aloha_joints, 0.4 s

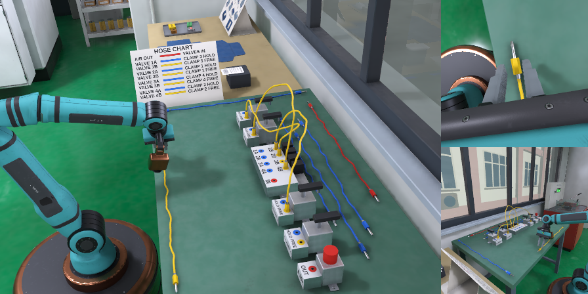R joints -34 -25 130 28 74 87, 289 276 47, -22 39 -89, 87 50 0, 25. Base. Camera 1058 -992 1001, -32 77 -55, 94 34 -7
[-0.595, -0.428, 2.271, 0.489, 1.292, 1.511, 0.22, 0.000, 0.000, 0.000]

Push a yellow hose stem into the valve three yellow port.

[-0.598, -0.414, 2.319, 0.498, 1.234, 1.489, 0.22, 0.000, 0.000, 0.000]
